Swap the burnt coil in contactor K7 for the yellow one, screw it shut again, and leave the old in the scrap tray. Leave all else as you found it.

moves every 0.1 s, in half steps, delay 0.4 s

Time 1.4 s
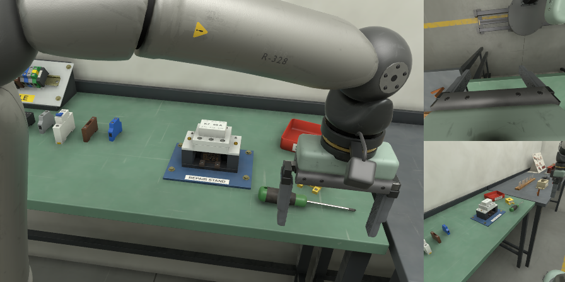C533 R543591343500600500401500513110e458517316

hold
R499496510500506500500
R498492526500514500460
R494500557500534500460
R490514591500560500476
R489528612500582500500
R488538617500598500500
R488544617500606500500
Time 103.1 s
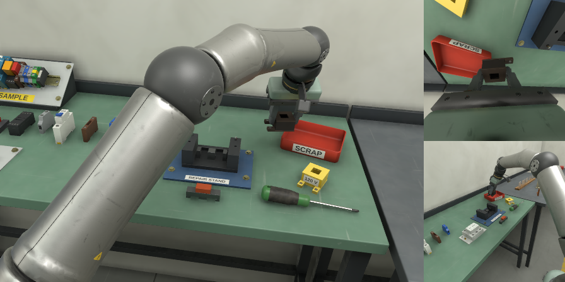C533 R554611453504593537401500510048e494553364

hold
R501500499
hold
hold
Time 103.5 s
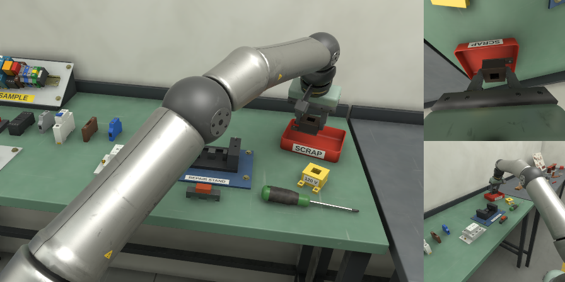C533 R568617457517593533411500545048e497564371

hold
R503510497
R507524495
R507534495
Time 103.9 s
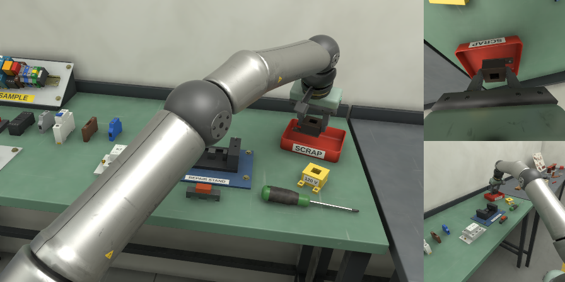C533 R568617457517593533411500546048e497564371

R501538499
R499534499
R497526500
R500514500
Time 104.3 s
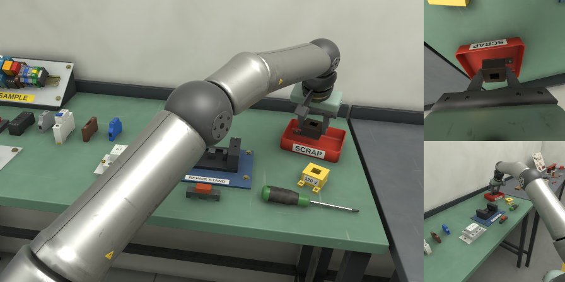C533 R569621457517593533411500546048e498565371

R500508500500500500516
R500504500
hold
hold
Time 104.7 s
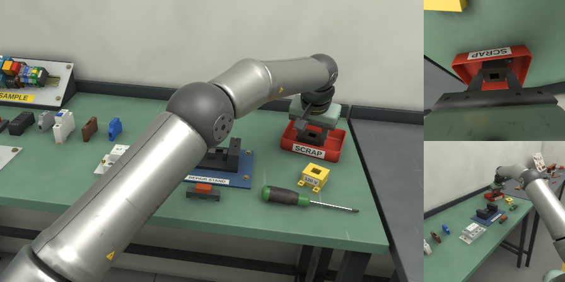C533 R569627457517593533411500546048e498565371

hold
hold
R500484500
R500466500
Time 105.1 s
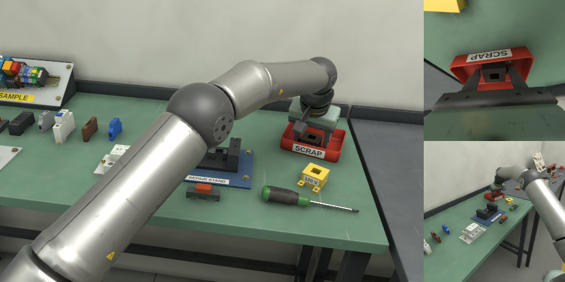C533 R569628457517593533411500546064e498565371

R498460493499494501500
R495464482496482502504
R491474459490458505500
R488482440483436506500
R487490431479422502500
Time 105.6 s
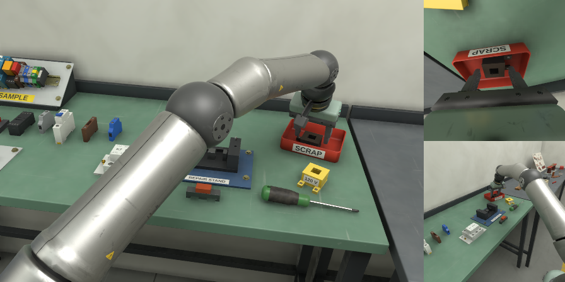C533 R569622456517593533410500545064e498564370

R484494431476412500500
R486496430476410497500
R490500428477410492500
R491500430480416490500
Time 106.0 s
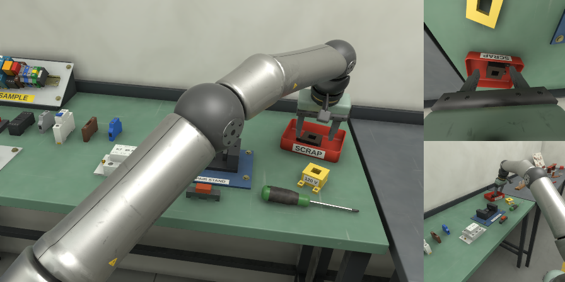C533 R567618445501597526400501503068e502563365

R493502434481424488500
R496506445487444491500
R496510463493464493500
R498508482497484497500
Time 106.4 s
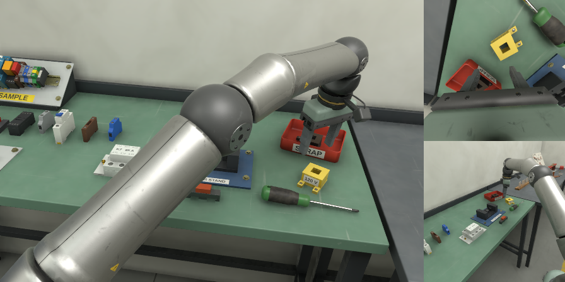C533 R564618430496600508420501440068e503559361

R500504494499496499500
hold
R500500500500500500500
hold
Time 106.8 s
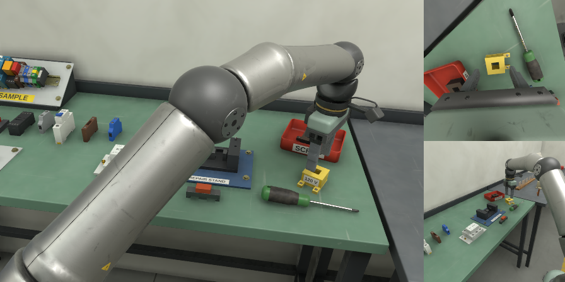C533 R564619421500600500442500419068e501552356

hold
hold
R500518500500498500500
R500534500
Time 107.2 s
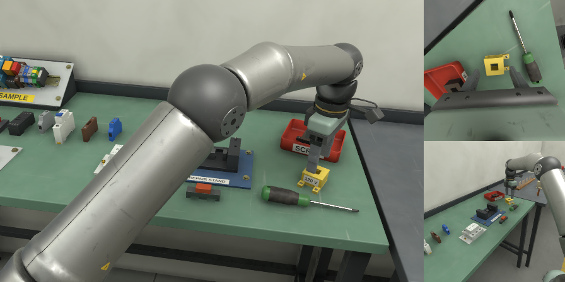C533 R564619421500600500442500419068e501552356

R500544500
R500542500
R500530500
R500512500
R500502500
